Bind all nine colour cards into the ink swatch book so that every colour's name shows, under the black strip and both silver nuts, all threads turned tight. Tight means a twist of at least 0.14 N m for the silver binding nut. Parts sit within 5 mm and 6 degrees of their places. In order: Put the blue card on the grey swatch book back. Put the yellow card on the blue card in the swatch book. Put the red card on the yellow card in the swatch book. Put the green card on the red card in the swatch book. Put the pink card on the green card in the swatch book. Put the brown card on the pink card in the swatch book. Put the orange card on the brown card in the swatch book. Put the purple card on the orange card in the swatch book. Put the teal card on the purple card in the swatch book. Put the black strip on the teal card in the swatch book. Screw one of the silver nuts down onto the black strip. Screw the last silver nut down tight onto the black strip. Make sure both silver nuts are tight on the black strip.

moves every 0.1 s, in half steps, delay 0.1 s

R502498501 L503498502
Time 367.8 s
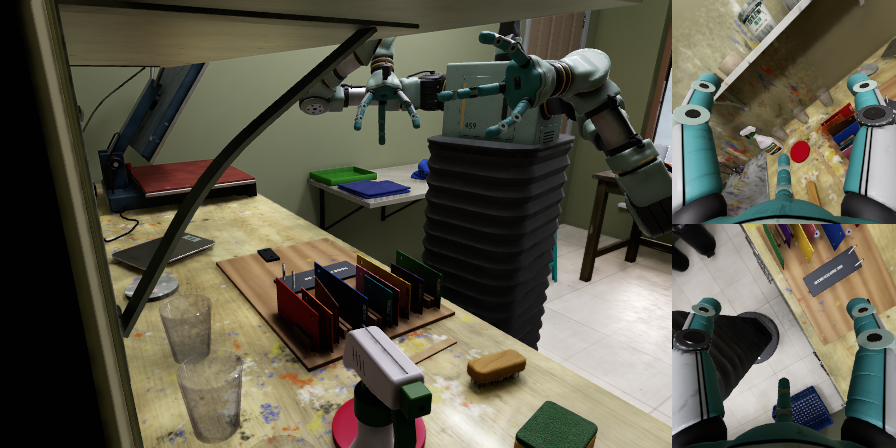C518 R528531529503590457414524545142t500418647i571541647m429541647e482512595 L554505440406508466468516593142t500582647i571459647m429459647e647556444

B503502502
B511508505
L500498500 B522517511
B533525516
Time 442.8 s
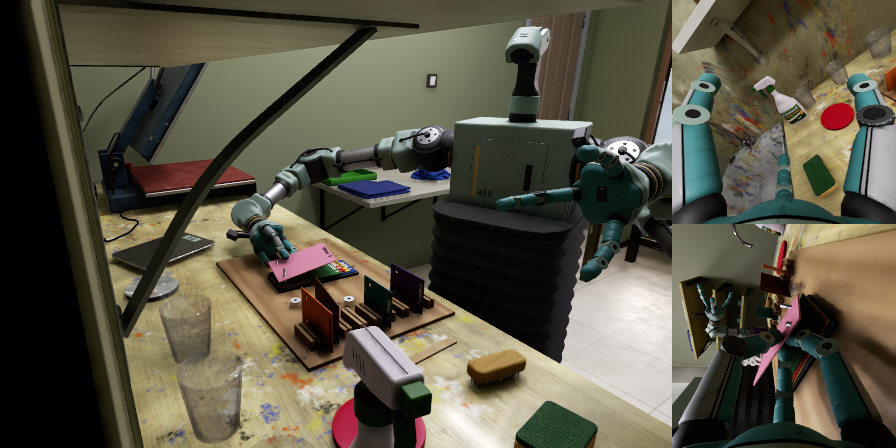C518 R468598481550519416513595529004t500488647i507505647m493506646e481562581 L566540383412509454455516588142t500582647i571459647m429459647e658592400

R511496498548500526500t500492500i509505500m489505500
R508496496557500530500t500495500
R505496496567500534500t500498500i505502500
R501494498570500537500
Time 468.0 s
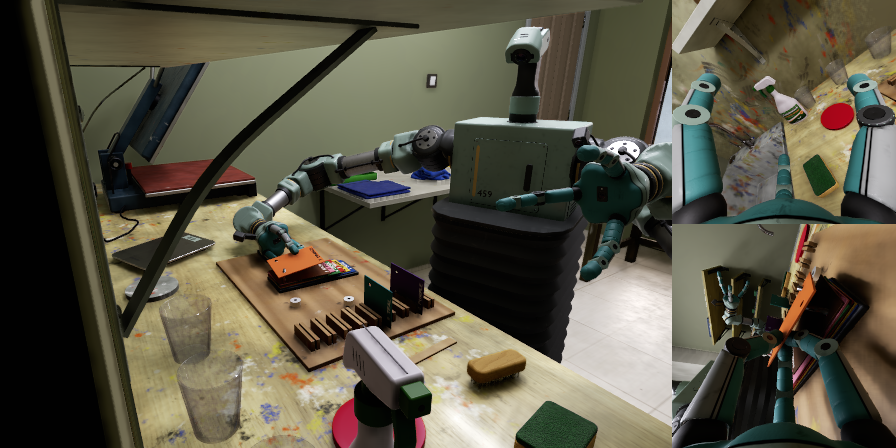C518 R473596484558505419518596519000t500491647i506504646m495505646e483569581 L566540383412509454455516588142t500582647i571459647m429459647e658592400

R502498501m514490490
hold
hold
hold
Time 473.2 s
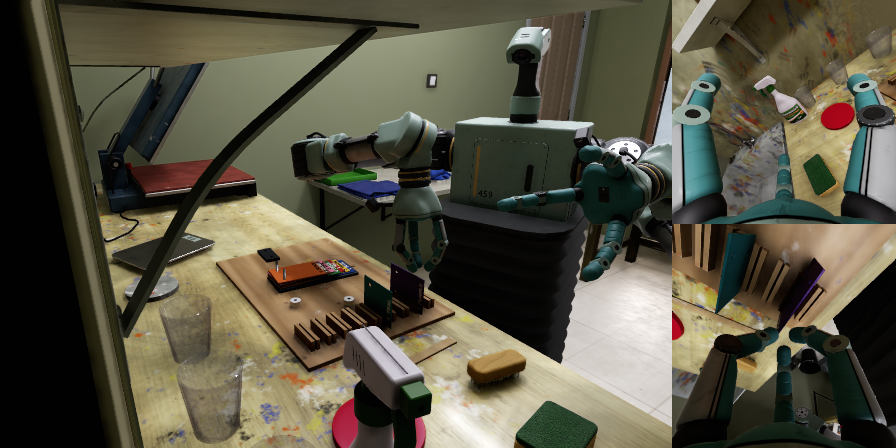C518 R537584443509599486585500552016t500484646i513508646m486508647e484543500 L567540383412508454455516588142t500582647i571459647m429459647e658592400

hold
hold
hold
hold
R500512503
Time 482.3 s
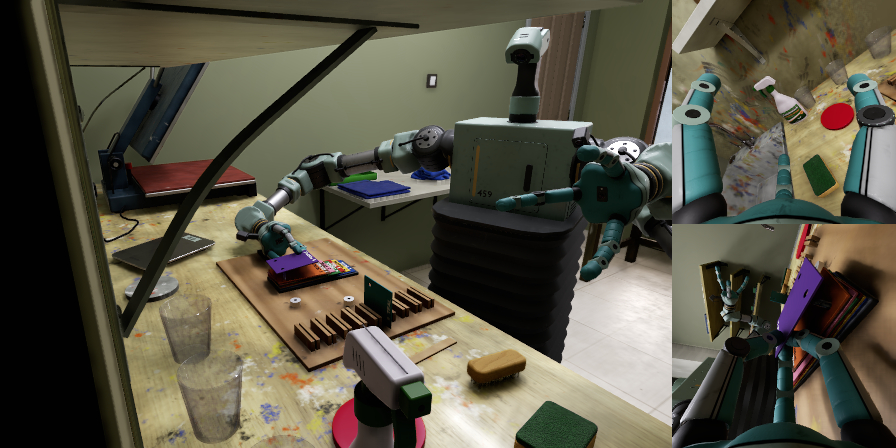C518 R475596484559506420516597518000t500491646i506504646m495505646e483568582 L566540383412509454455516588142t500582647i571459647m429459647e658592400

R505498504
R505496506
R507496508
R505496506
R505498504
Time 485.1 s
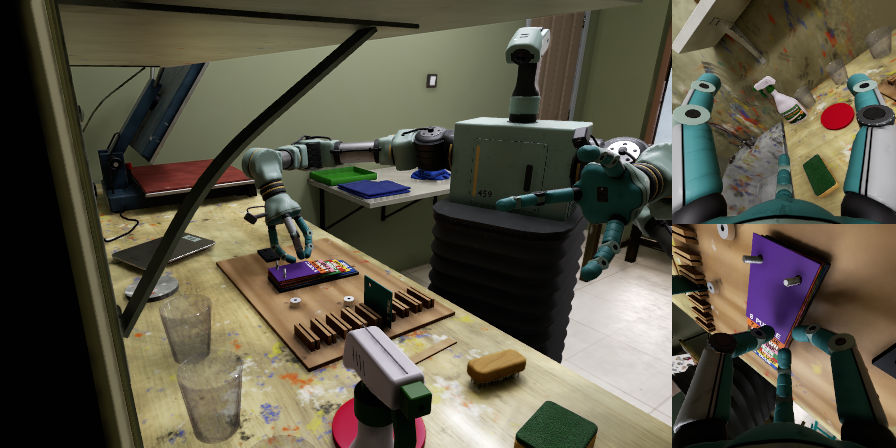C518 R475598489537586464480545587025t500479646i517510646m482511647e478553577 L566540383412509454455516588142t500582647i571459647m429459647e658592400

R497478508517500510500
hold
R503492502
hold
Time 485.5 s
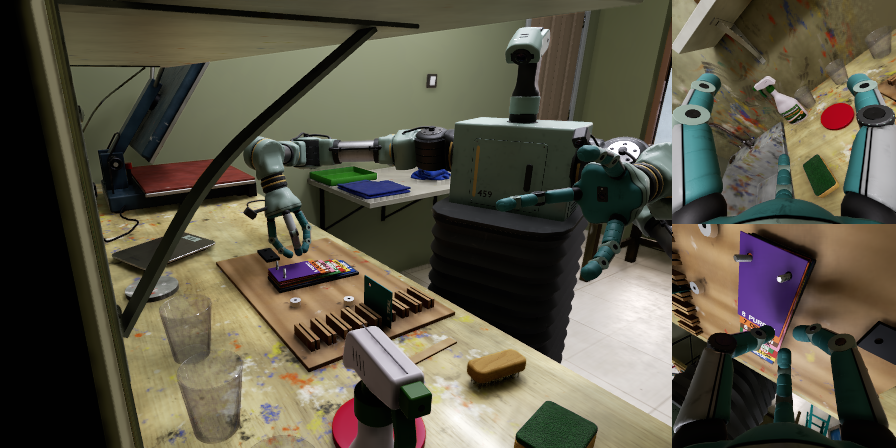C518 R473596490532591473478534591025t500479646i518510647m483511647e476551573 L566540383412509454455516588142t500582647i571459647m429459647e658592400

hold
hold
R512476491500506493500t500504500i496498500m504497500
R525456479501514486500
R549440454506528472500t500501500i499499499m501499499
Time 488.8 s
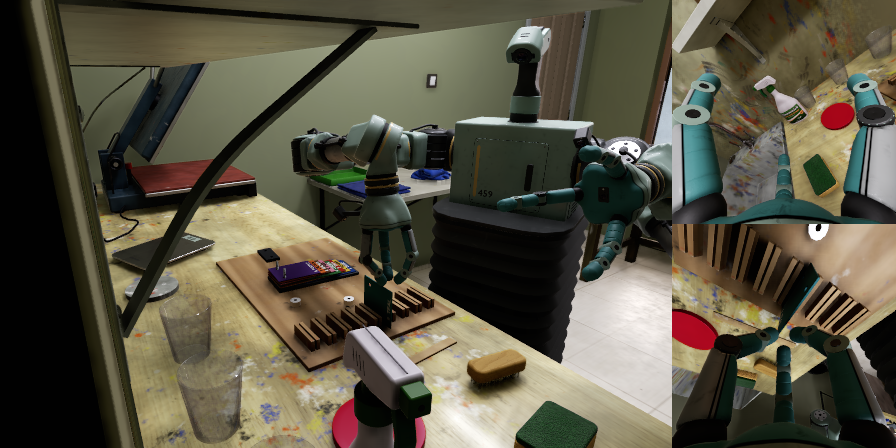C518 R521584430510598485586500551016t500484647i514508647m486508647e484541500 L567540383412508454455516588142t500582647i571459647m429459647e658591400

R501540506502500501500
R499540504
R500528503
R500516503
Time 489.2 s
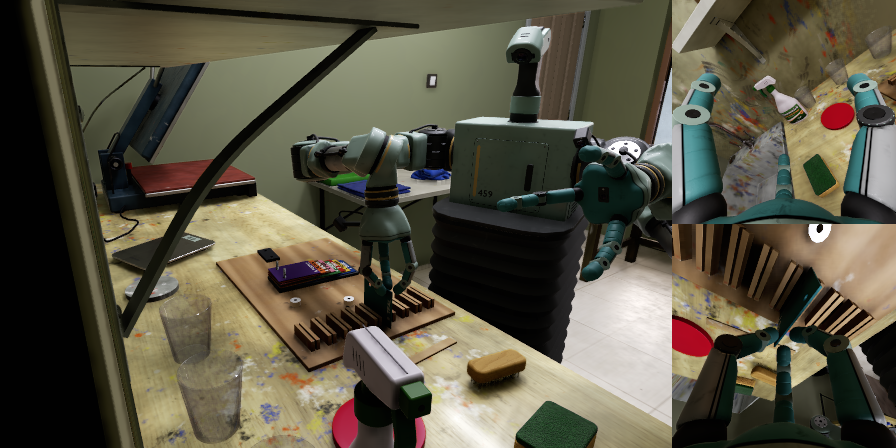C518 R521590430509599486586499551016t500484647i514508647m486508647e484544501 L567540383412509454455516588142t500582647i571459647m429459647e658591400

hold
hold
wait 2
Rt500505500i495497500m505498500
R500500503
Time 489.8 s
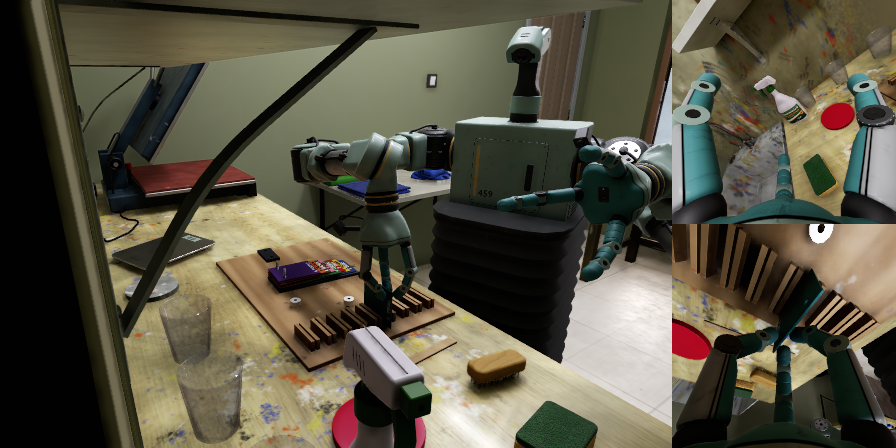C518 R521592430509599486586500551016t500484647i514508647m486508647e484546501 L567540383412508454455516588142t500582647i571459647m429459647e658591400

Rt500505500m505498500
Rt500505500i495497500m505497500
Rt500501500i495497500m505497500
Rt500499500i499500500m505497500
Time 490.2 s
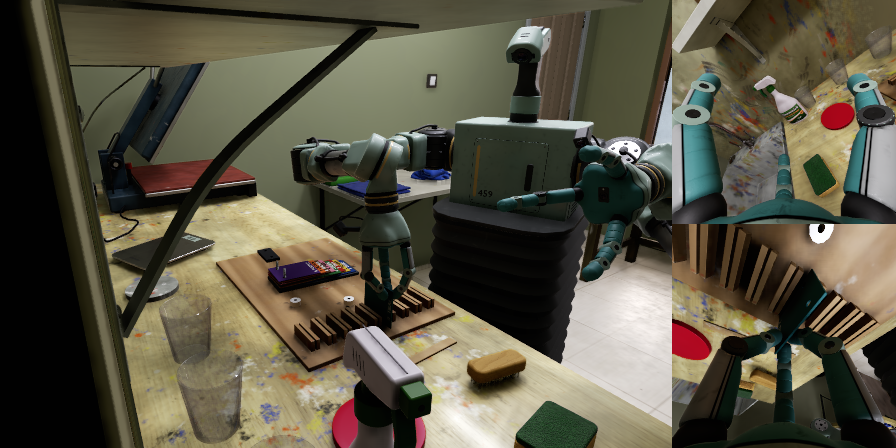C518 R521592430509599486586500551006t500489647i509506647m491506647e484546501 L567540383412508454455516588142t500582647i571459647m429459647e658591400

Rt500504498i496497497m504497497
Rt500510496i491494494m508494494
Rt500514493i485491489m514491489
Rt500514493i484490489m516490489
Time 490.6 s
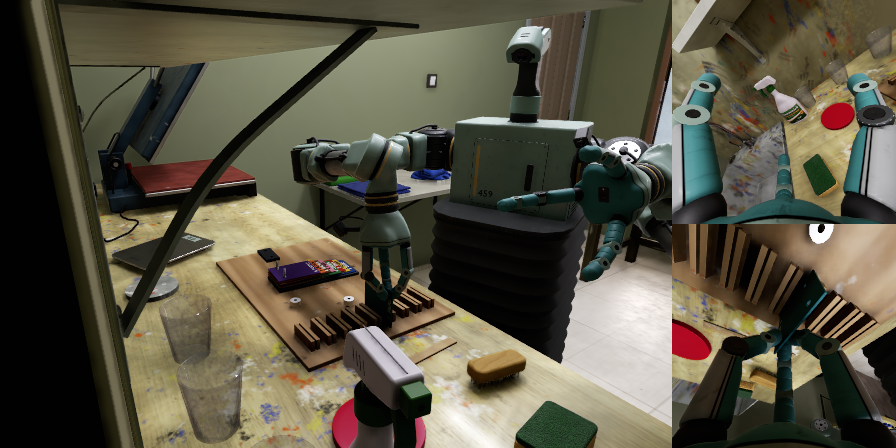C518 R521592430509599486586500551002t500490647i507505647m494505647e484546501 L567540383412508454455516588142t500582647i571459647m429459647e658592400

hold
hold
R502480501t500513493
R498462503499498502500
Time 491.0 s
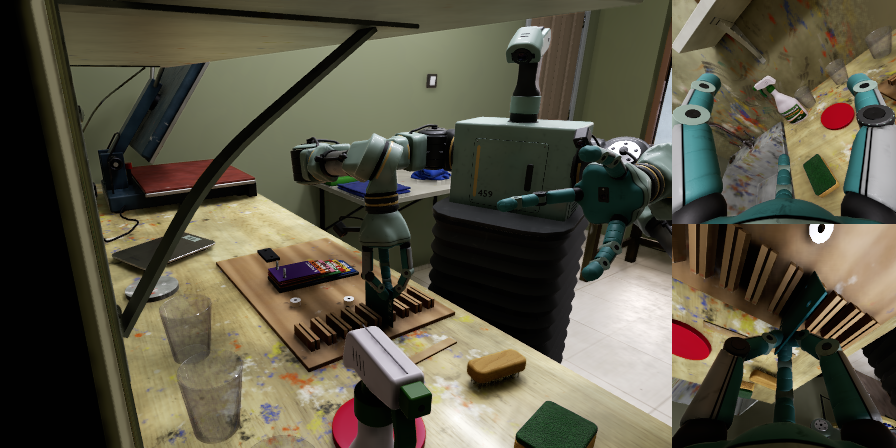C518 R521592430509599486586500551000t500491646i506504646m494504646e484546501 L567540383412508454455516588142t500582647i571459647m429459647e658591400

R486436509499490504500
R466426520500478507500
R428436541499452512500
R393460565495428514500
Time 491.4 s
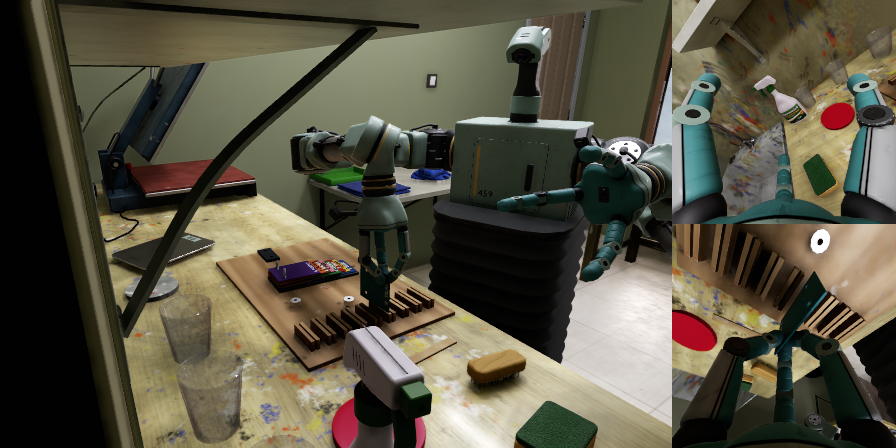C518 R518583431508599486582502557000t500491646i506504646m494504646e484540502 L567540383412508454455516588142t500582647i571459647m429459647e658591400

R365486589486412509500
R356504605473406503500
R362514614457408491500
R372518620444414481500
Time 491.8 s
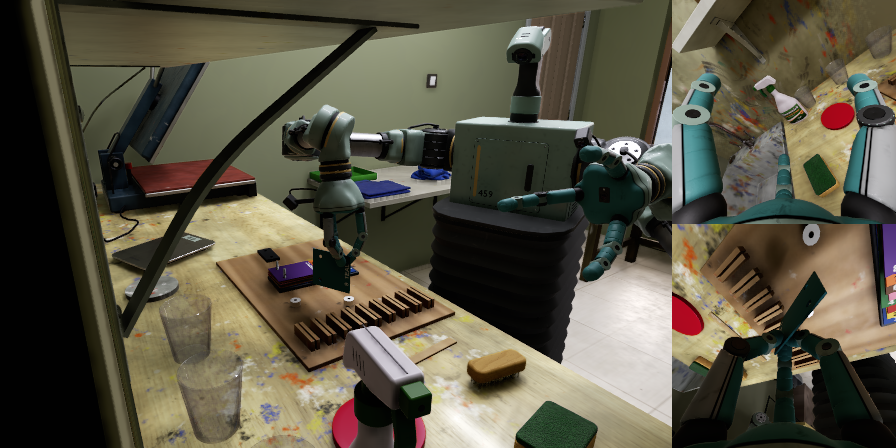C518 R497581444511598482548511587000t500491646i506504646m494504646e477535519 L567540383412508454455516588142t500582647i571459647m429459647e658591400

R391520618432424475500
R409518614424436472500
R427516606420450471500
R443514595417460471500
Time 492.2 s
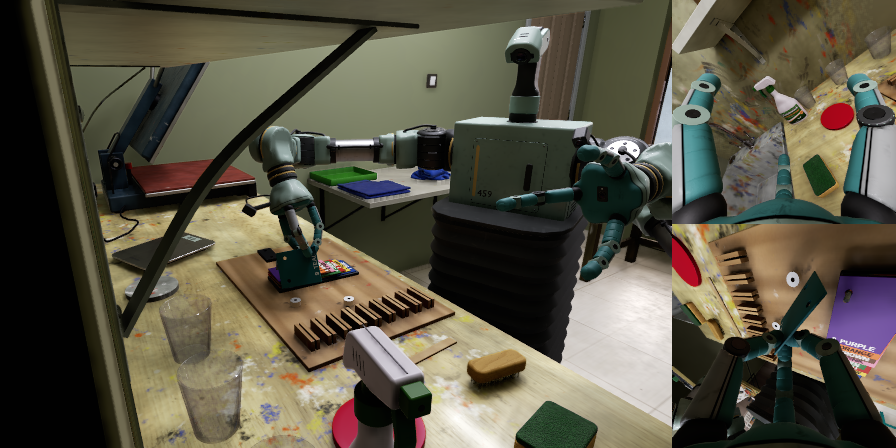C518 R481584462537583458514540591000t500491646i506504646m494504646e472547551 L566540384412509454455516588142t500582647i571459647m429459647e658592400

R458512584417470474500
R472512576418478477500
R482512569420486481500
R491514563421490482500
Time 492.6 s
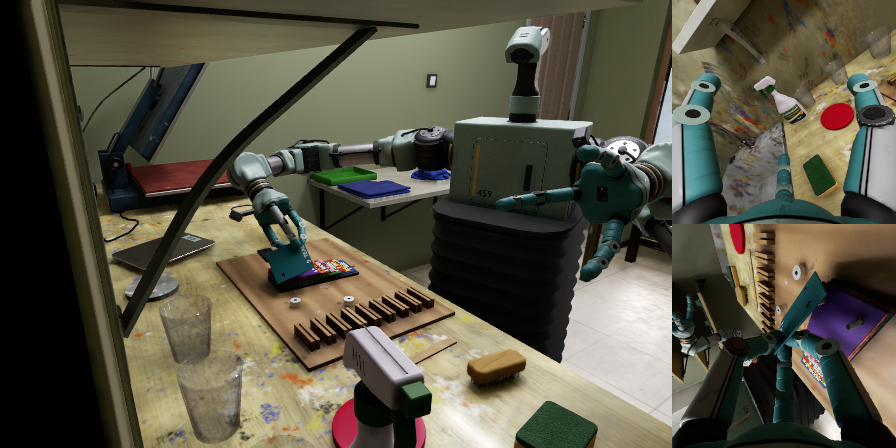C518 R474586474556552435509574567000t500491646i506504646m494504646e477556572 L566540383412509454455516588142t500582647i571459647m429459647e658592400

R497514555425496484500
R501518546432500487500
R504520535446502493500
R505522524461502496500
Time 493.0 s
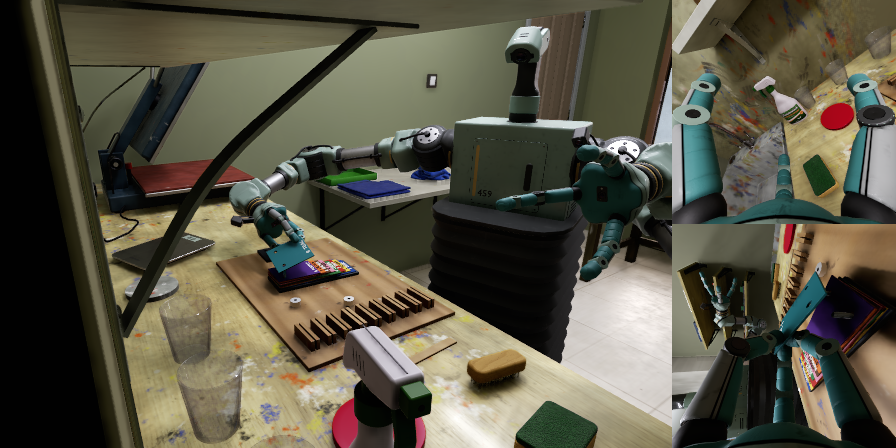C518 R473588483561518423515593534000t500491646i506504646m494504646e481561581 L566540384412509454455516588142t500582647i571459647m429459647e658592400

R505516514477502498500
R505510506
R506502502494500498500
hold
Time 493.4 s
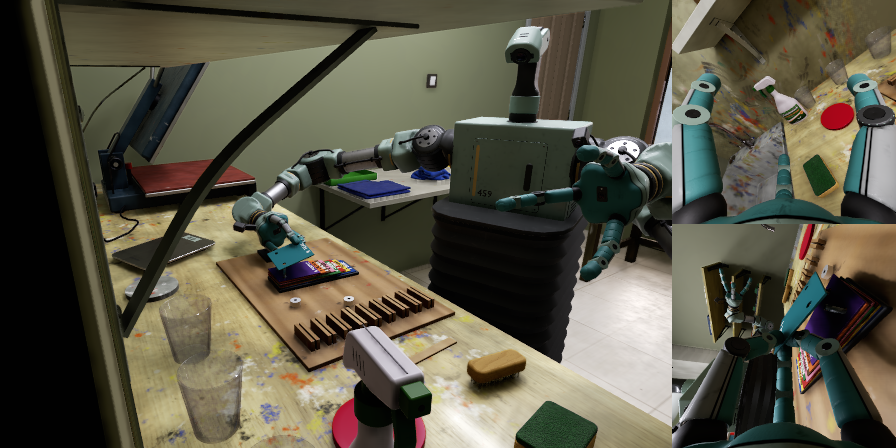C518 R473591485560507420517596521000t500491646i506504646m494504646e482565583 L566540383412509454455516588142t500582647i571459647m429459647e658592400

hold
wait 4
R504496498
hold
hold
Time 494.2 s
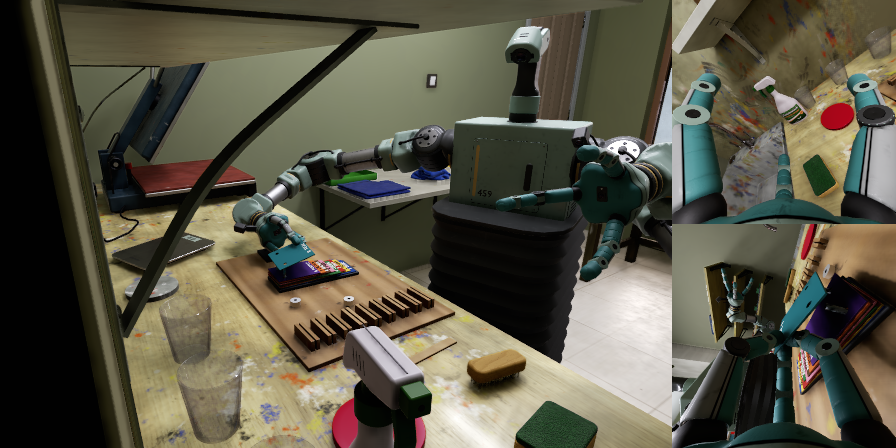C518 R474591485560505420518596520000t500491646i506504646m494504646e482565583 L566540383412509454455516588142t500582647i571459647m429459647e658592400

R506496499
hold
hold
hold
R501502498497502500500
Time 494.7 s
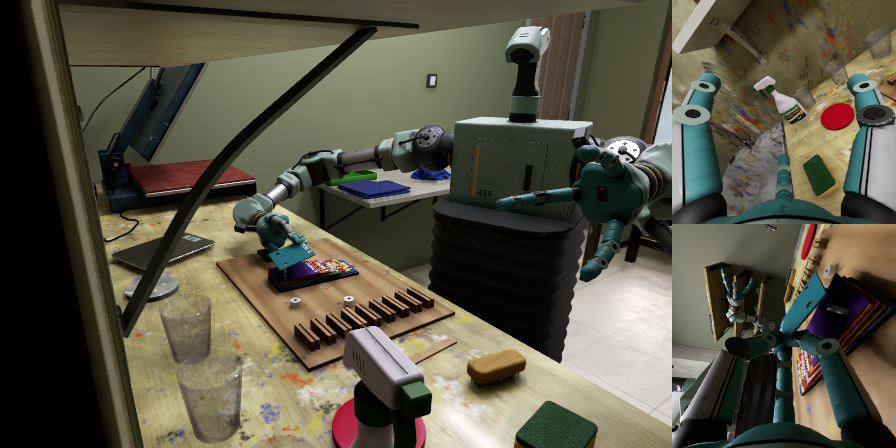C518 R474591485560505420518596520000t500491646i506504646m494504646e482565583 L566540383412509454455516588142t500582647i571459647m429459647e658592400

R502508497494504498500
R504510495494506498500
R502506497496504499500
hold
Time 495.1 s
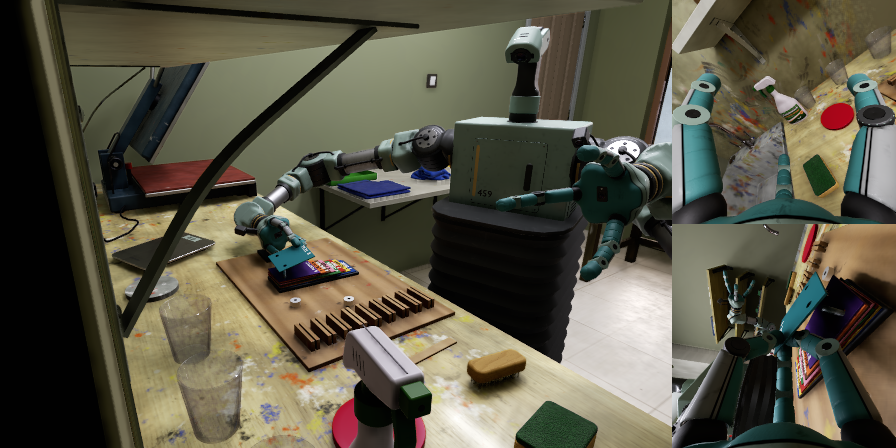C518 R474592484559503419519597517000t500491646i506504646m494504646e483566583 L566540383412509454455516588142t500582647i571459647m429459647e658592400

R503498500
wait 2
R502500501
R500504503
R500510503
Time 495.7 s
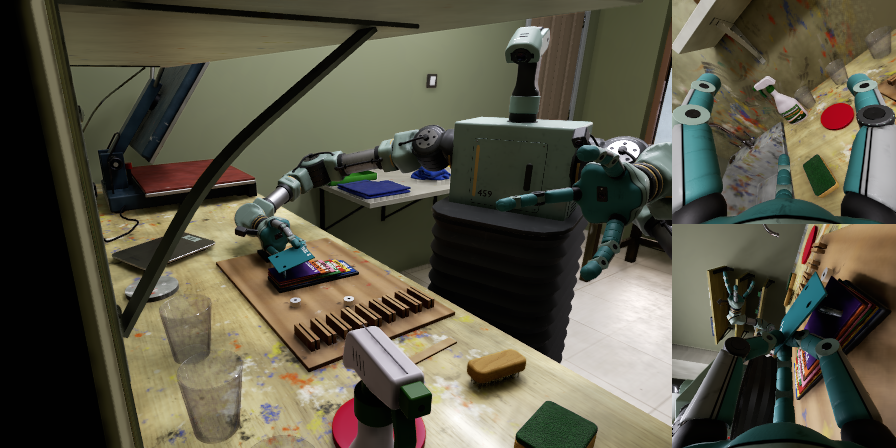C518 R474592484558503419518597516000t500491646i506504646m494504646e483567583 L566540383412509454455516588142t500582647i571459647m429459647e658592400

R502516501502498501500
R503516500503498502500
R503514500506498505500
hold
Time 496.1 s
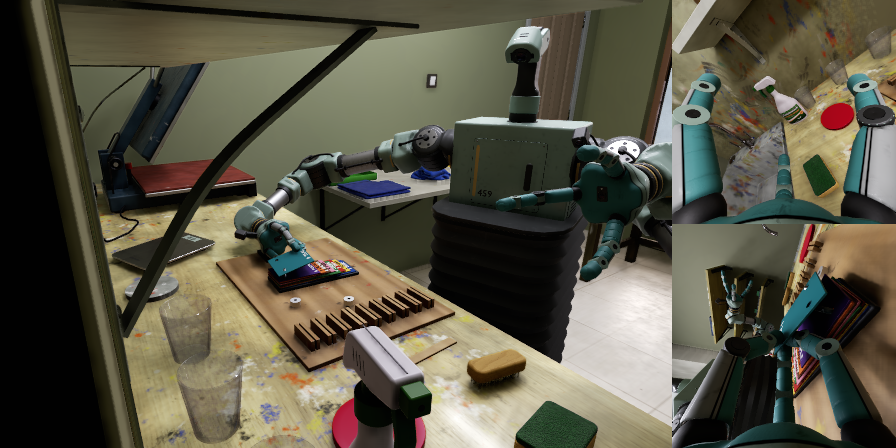C518 R474595484559503419518597517000t500491646i506504646m494504646e483568582 L566540383412509454455516588142t500582647i571459647m429459647e658592400

R503504500
hold
hold
hold
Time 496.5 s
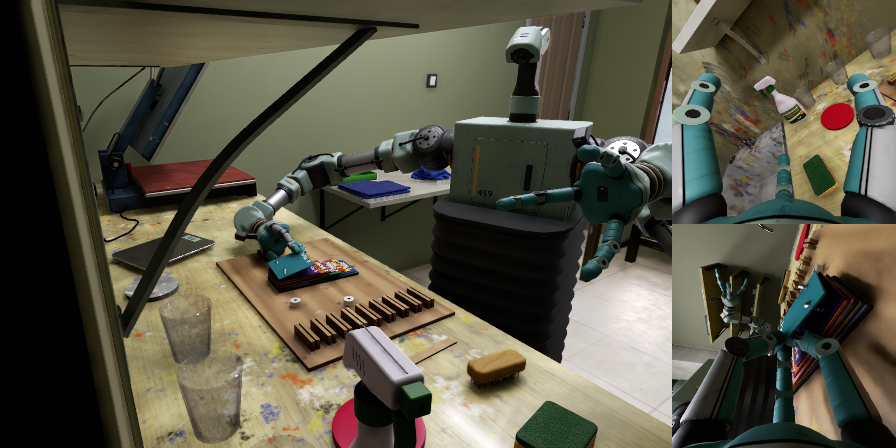C518 R474596484559506419516597519000t500491647i506504646m494504646e483568581 L567540383412508454455516588142t500582647i571459647m429459647e658592400

R504498501506500502500t500507496i492495495m508495495
R504494501511500505500t500501500i500501500m501500500
R507492500516500509500t500499500i501501500m499501500
R507490500520500510500t500498500i502501500m498501500
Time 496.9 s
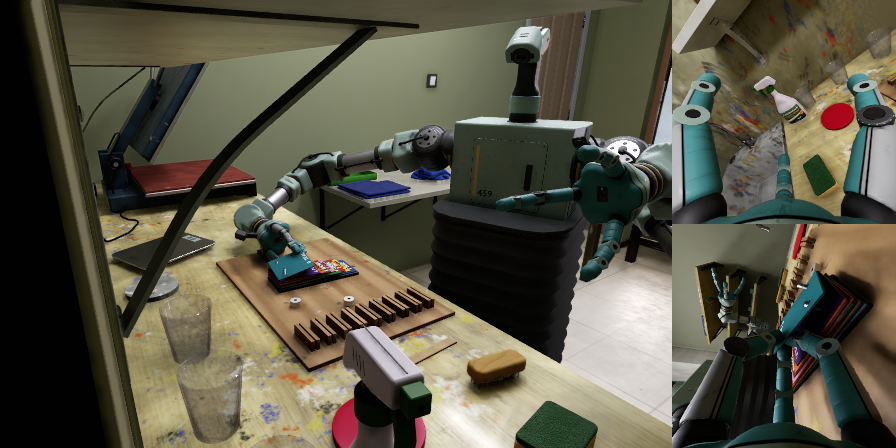C518 R474596484559510420515596522002t500489647i507505646m494505647e482567582 L566540383412509454455516588142t500582647i571459647m429459647e658592400

R510490500529500514500t500497499i503501499m497501499
R508490499539500518500t500492499i508504500m492504500
R508492499548500526500t500490499i509505500m489505500
R506494499557500530500t500493500i508504501m491504501
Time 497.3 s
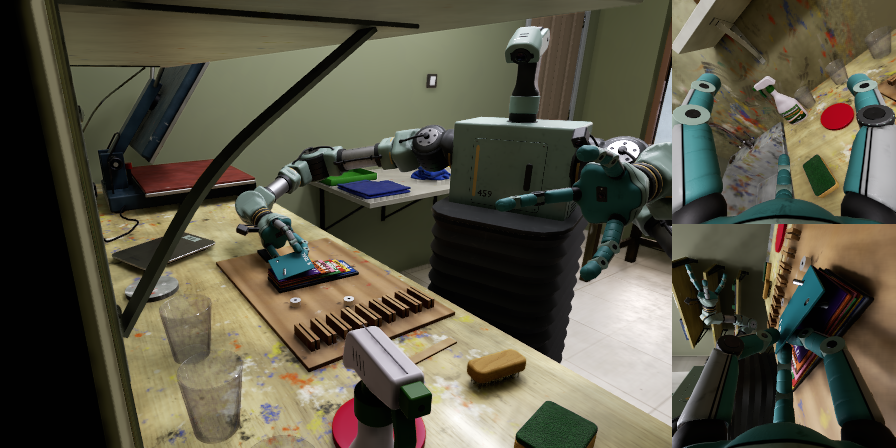C518 R475596484558527423507592538012t500484646i511507646m489507646e482562584 L566540383412509454455516588142t500582647i571459647m429459647e658592400

R502496501564500535500i506504501
R499498504570500537500i506505501
R495500511572502538500i505505501
R491502516570502537500t500501500i503502501
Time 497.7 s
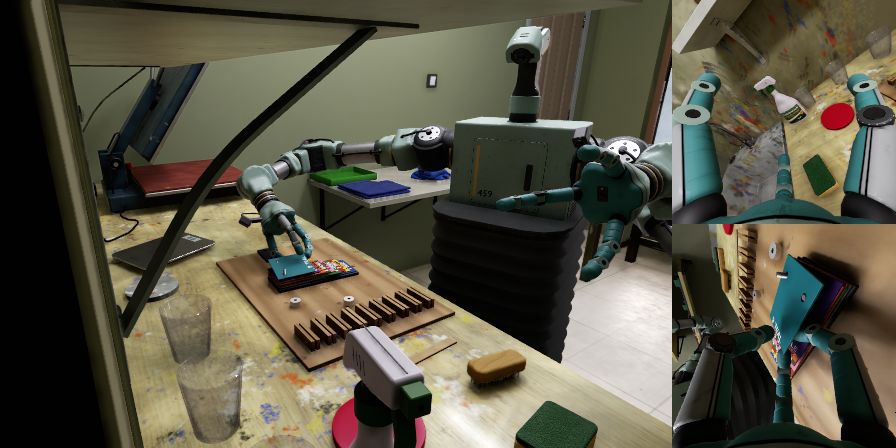C518 R475596484550561439491574567025t500479646i518510646m482510647e481556583 L566540383412509454455516588142t500582647i571459647m429459647e658592400

R489504519564502535500i502503502
R487500521557502530500
R491488516544502525500
R493478512530500517500i500501500
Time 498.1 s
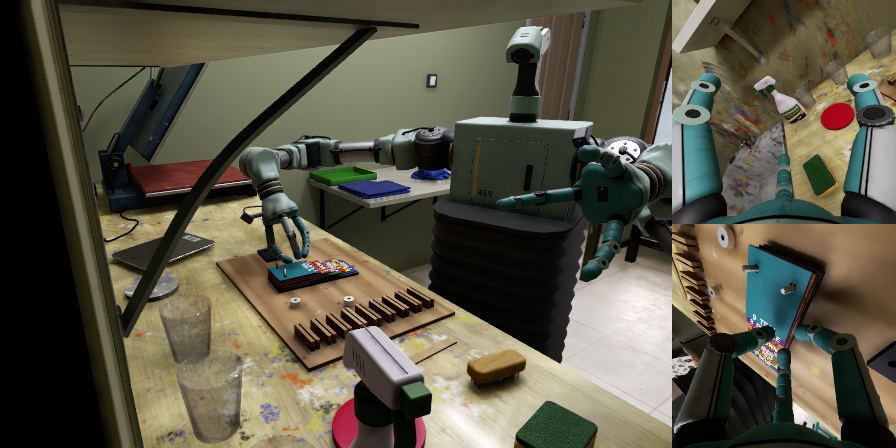C518 R473598488536586464481544588026t500480646i519512647m482510647e478553576 L566540383412509454455516588142t500582647i571459647m429459647e658592400

R500478507517500510500i499499500
Ri499498499
R503492502
hold
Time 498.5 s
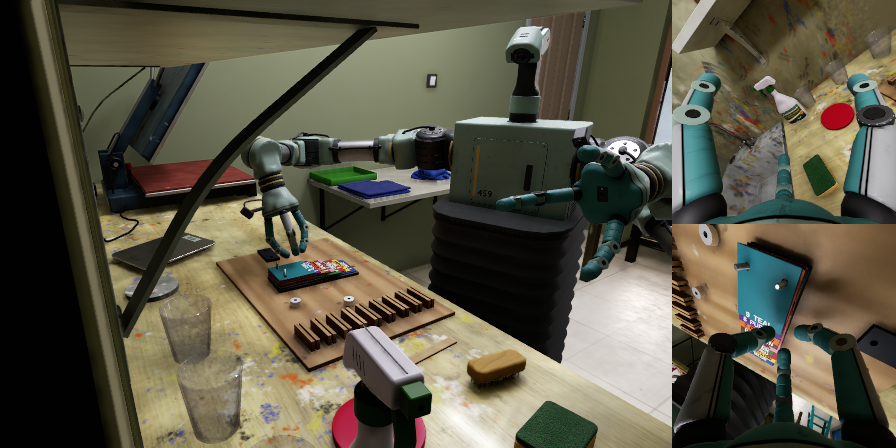C518 R472595489531591473479534592026t500480646i519511647m482510647e476551572 L566540383412509454455516588142t500582647i571459647m429459647e658592400

hold
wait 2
R503482500
R503470500
R503470500
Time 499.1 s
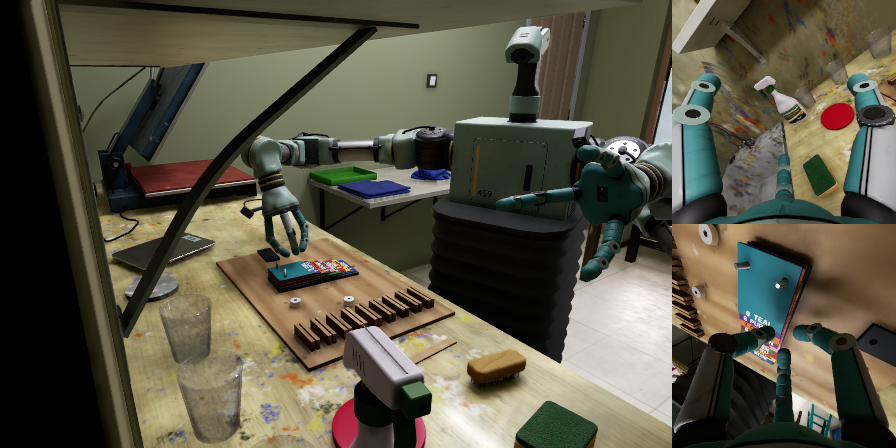C518 R472595489531591474479534592025t500480646i518510646m482510647e476551571 L566540383412509454455516588142t500582647i571459647m429459647e658592400

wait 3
R502496501
hold
Rt500497501i502502501m498501501
Rt500482505i515509505m485509504
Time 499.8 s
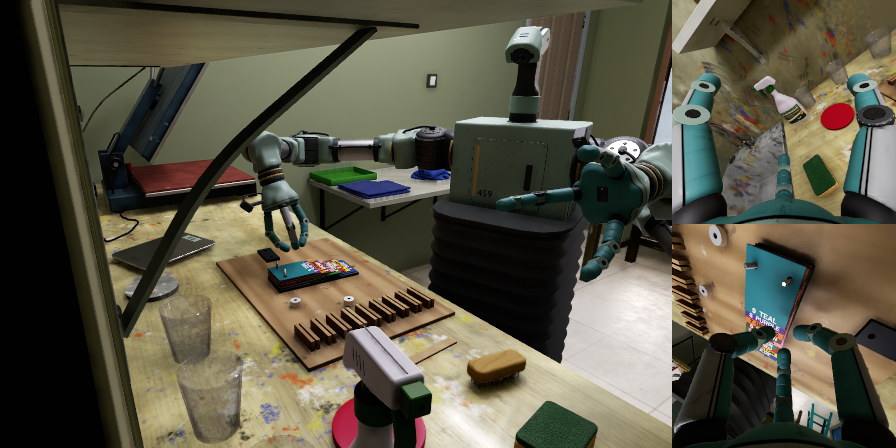C518 R472592489531591473479534592025t500480646i518510646m482510647e476550571 L566540383412509454455516588142t500582647i571459647m429459647e658592400

Rt500461506i534520505m466520505
Rt500450501i546526500m454527500
Rt500456495i539523495m460523495
Ri524514494m476514494
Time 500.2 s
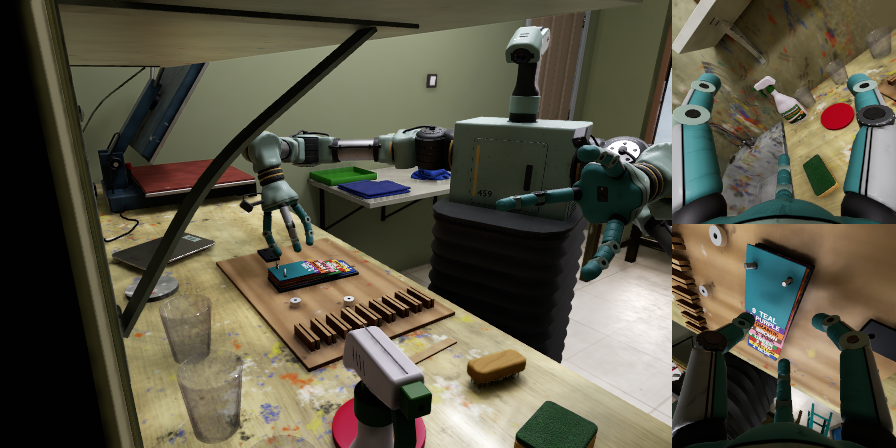C518 R472592489531591474479534592093t500444653i547527652m453527653e476550571 L566540383412509454455516588142t500582647i571459647m429459647e658592400

Rt500488496
hold
hold
hold
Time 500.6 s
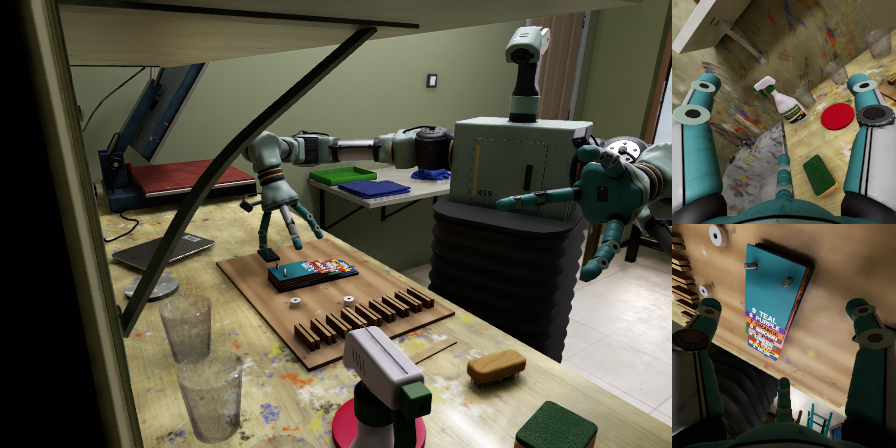C518 R472592489531591474479534592142t500418647i570541647m430541647e476550571 L566540383412509454455516588142t500582647i571459647m429459647e658592400

R500498503502494501500t500505500i497498500m502498500
R499500504500490503500t500514500i490494500m510494500
R497504508502482504500i490494500
R496506509501478506500t500510500i490494500m509495500
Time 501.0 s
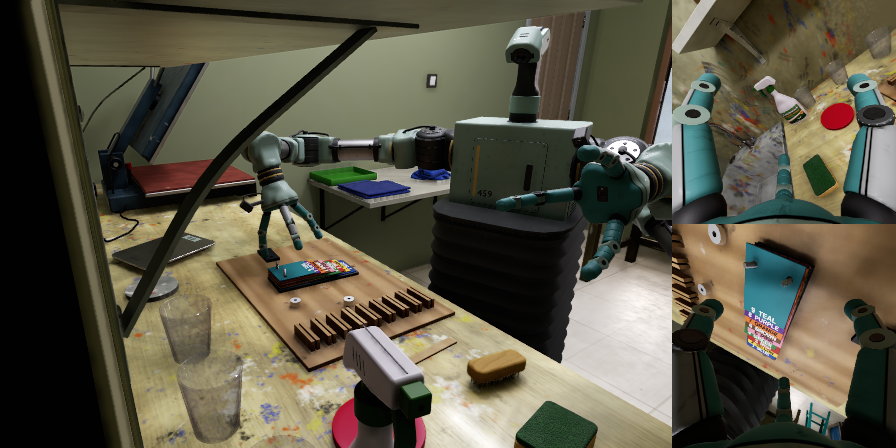C518 R472592490531592475477533591138t500423647i567538647m433539647e476549571 L566540383412509454455516588142t500582647i571459647m429459647e658592400

R492508511501474508500t500506500i491495500m509495500
R489510515503470510500t500505500i490494500m509495500
R489514519502464511500t500505500i490494500m509495500
R486514522502460511500t500506500i490494500m509495500
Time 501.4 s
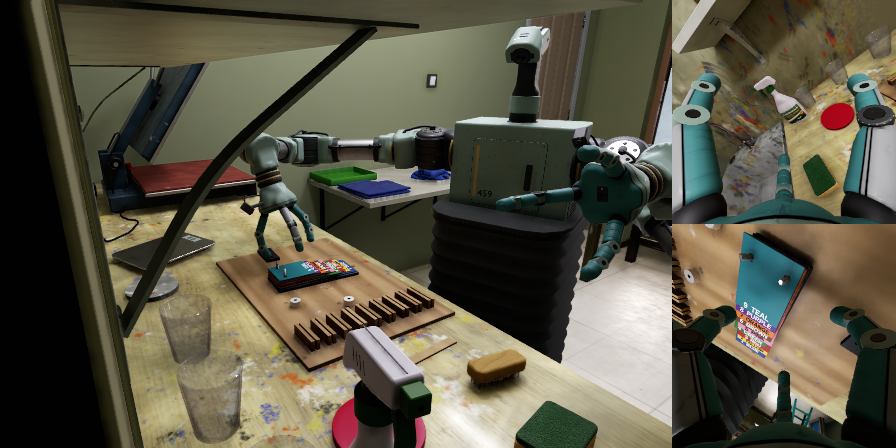C518 R470593491531593479464532588111t500435647i554531647m445532647e475549569 L566540383412509454455516588142t500582647i571459647m429459647e658592400

R483514527502458514500t500507500i490494500m509495500
R479512529502454514500t500508500i490494500m509495500
R479510532501452516500t500508500i490494496m510494499
R476508532501452516500t500508500i490494491m510494495
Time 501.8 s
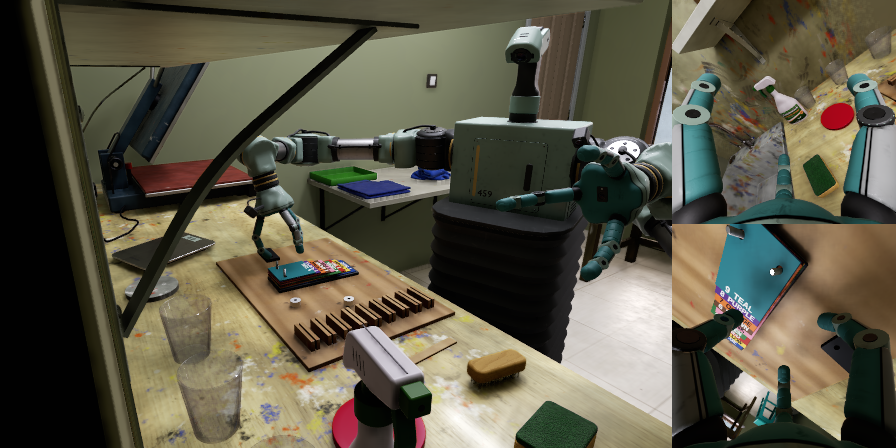C518 R467596495528595487443527578089t500443647i542524647m455526647e475548569 L566540383412509454455516588142t500582647i571459647m429459647e658592400

R477508535500452517500t500508500i489494488m510494491
R474506538501452518500t500509498i496498494m510494487
R474504538500452517500t500512493i496498494m504498494
R473502540500452517500t500512490m503498495
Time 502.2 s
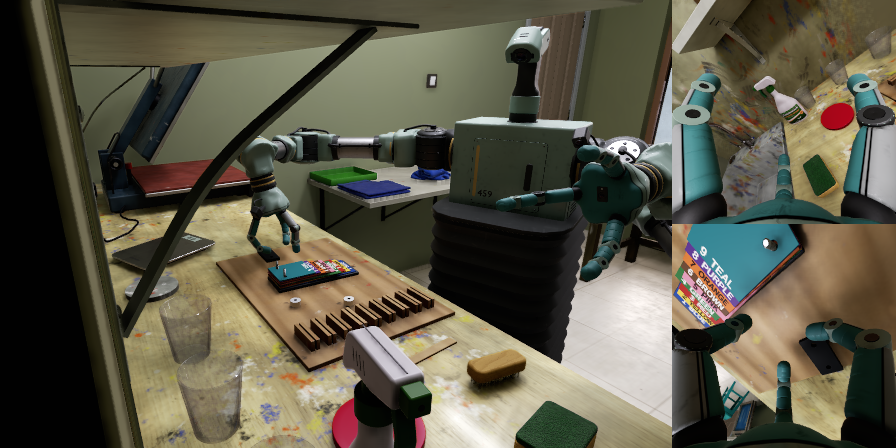C518 R463598501522597494422521559062t500453646i530517636m469518638e475547570 L566540383412509454455516588142t500582647i571459647m429459647e658592400

R473500540500452517500t500511489i500500499m500500499
R473500540500454517500t500506498i496498498m505497496
R474500538500456517500t500498502i500500499m501500499
R476500537500460517500t500500499i500500499
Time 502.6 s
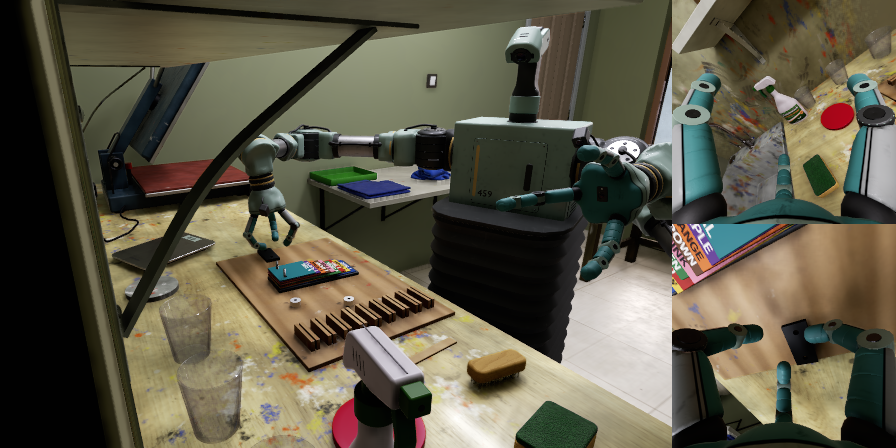C518 R458599507514599499408513537049t500467636i528516634m472516634e476545573 L566540383412509454455516588142t500582647i571459647m429459647e658592400

R478500533499464514500t500502497i499499499m501499499
R482500531501468513500t500503495i501500500m499500500
R484500528499474512500
R485502524500478510500
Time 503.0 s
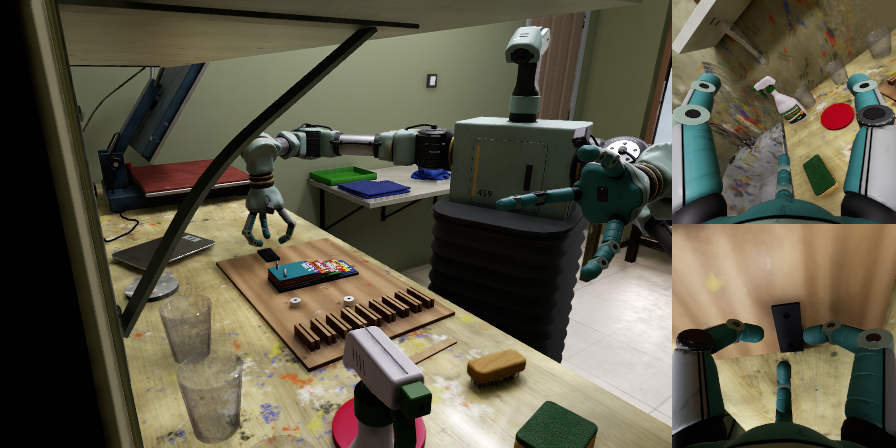C518 R453599513506600500402506517047t500468635i527515633m473515633e478545577 L566540383412509454455516588142t500582647i571459647m429459647e658592400

R489504519498484509500
R493506512498488506500
R497506508
hold
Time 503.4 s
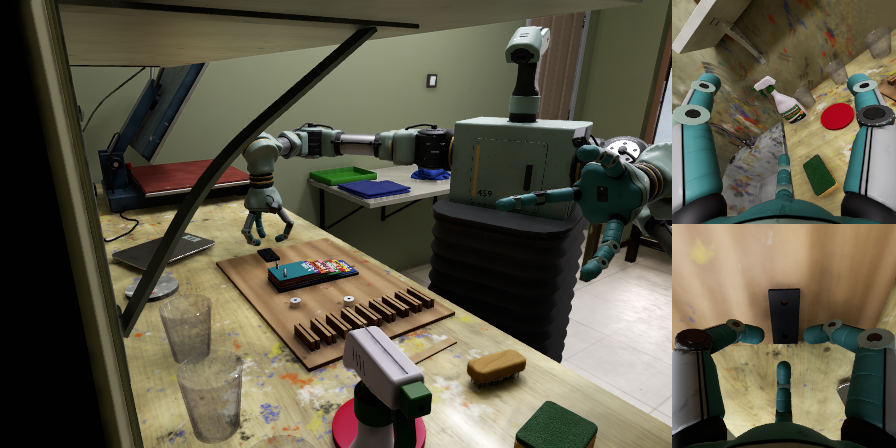C518 R451600516501600500400501506048t500468633i528516633m472516633e479545581 L566540383412509454455516588142t500582647i571459647m429459647e658592400

hold
hold
hold
R502514501502498501500
R500532503
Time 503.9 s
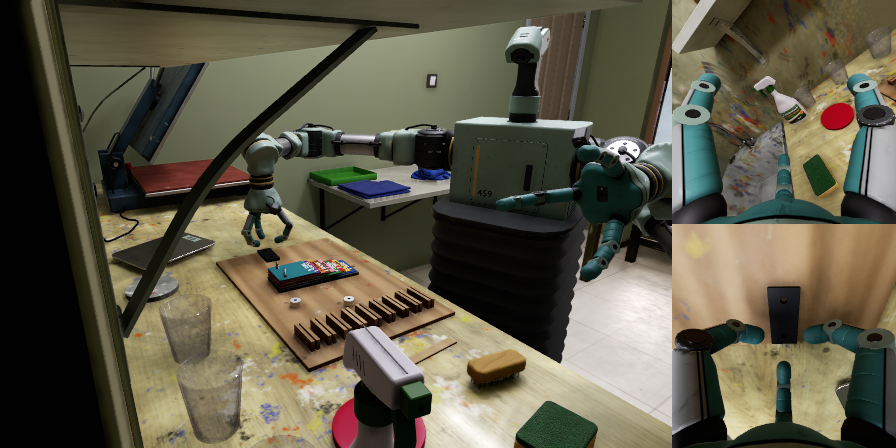C518 R450601516500600500400500505048t500468633i528516633m472516633e479545581 L566540383412509454455516588142t500582647i571459647m429459647e658592400

R500544503
R502542501500498500500
R503532500
R503520500
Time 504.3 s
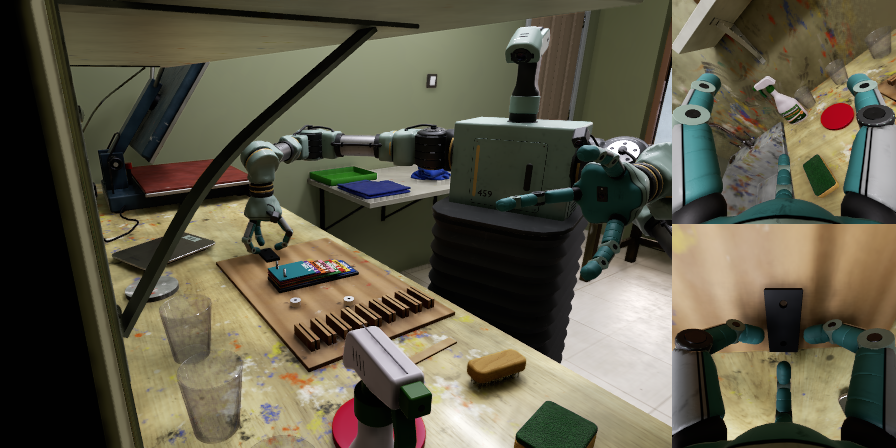C518 R450607517500600500400500504048t500468633i528516633m472516633e479546581 L566540383412509454455516588142t500582647i571459647m429459647e658592400

hold
Rt500499501
hold
Ri500501501
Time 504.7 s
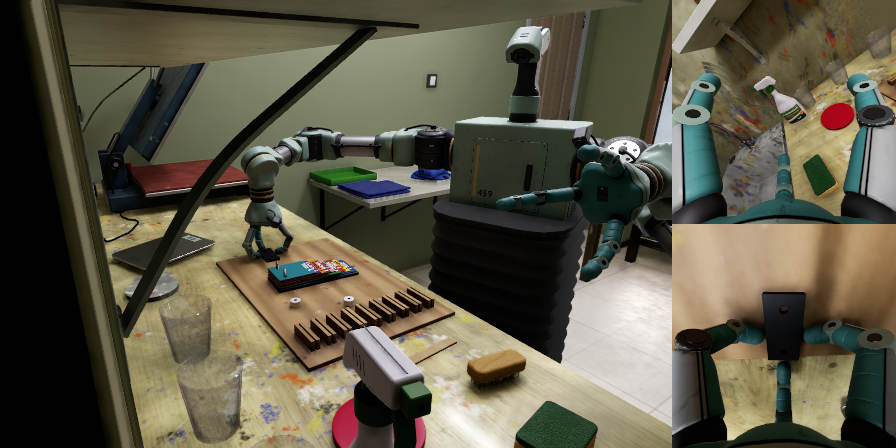C518 R450610516500600500400500503048t500468633i528516632m472516633e479547581 L567540383412508454455516588142t500582647i571459647m429459647e658592400

L502498501
hold
Rt500507500i496498501m507496500
Rt500510500i496498500m509495500
R502498501i496497500m505497500
Rt500501500i500499500m501500499
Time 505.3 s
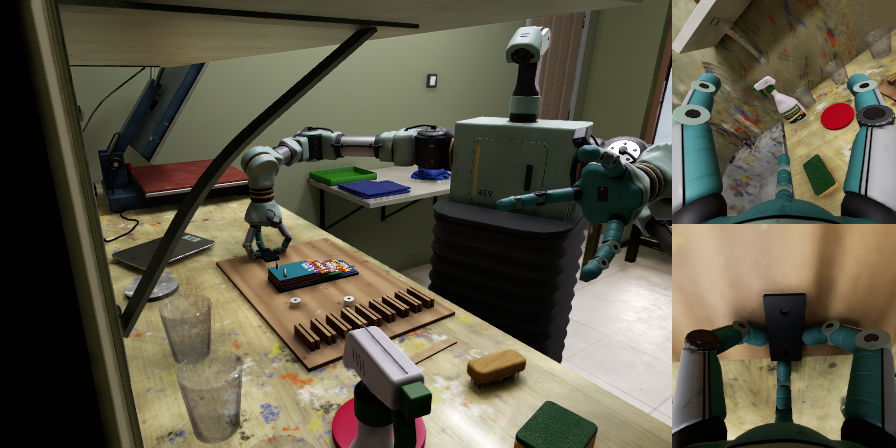C518 R450609516500600500400500503039t500474633i526515633m477513634e479547581 L567540383412509454455516588142t500582647i571459647m429459647e658592400

Rt500502498i496497498m504497497
Rt500504497i493495496m508495495
R502492501t500506496i490494495m509494494
R504476501i491494496m509495495
R511462488497504500500
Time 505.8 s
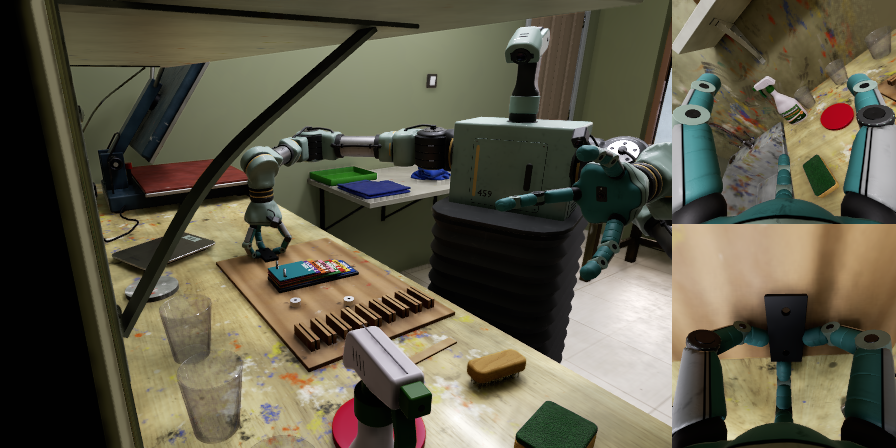C518 R450609517500600500400500503037t500474632i525516632m479512632e479547581 L566540384412509454455516588142t500582647i571459647m429459647e658592400

R524450471490510500500t500506497m506498498
R543450445483516500500
R561452413480520500500
R572456389486516499500e477492441
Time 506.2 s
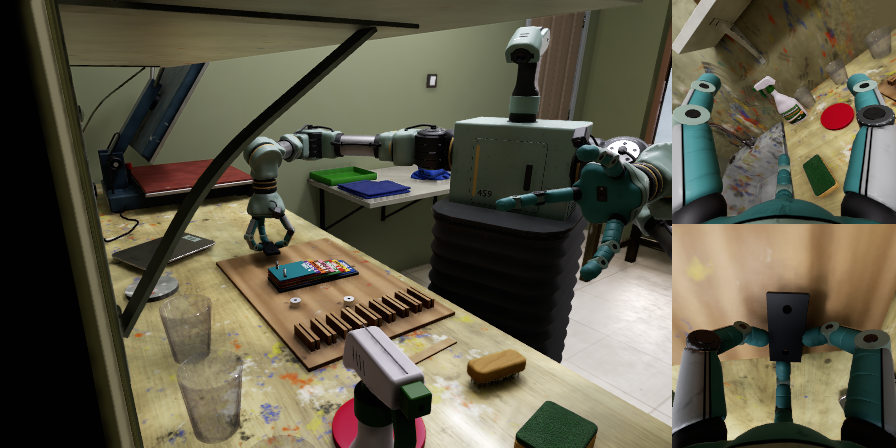C518 R454603511500600495400501509036t500474633i525515632m479511632e479546581 L566540384412509454455516588142t500582647i571459647m429459647e658592400

R576456372i493493497e470488406 Le496502502
R572456372503500500500
R564460383510490500500
R550468405514486501500
